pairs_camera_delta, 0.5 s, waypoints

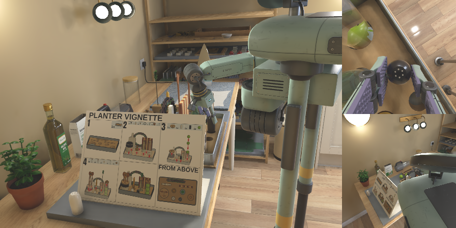R 176 22 1285, 36 74 57, 66 24 -71, 34. Base. Camera 625, -7 -93 -37

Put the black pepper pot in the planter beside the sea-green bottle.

position x=+2 y=+30 z=+12 rotation rx=+0.1 ry=+0.0 rz=+0.0 grip=-13 | base forward=+0 left=+0 turn_left=+0.0
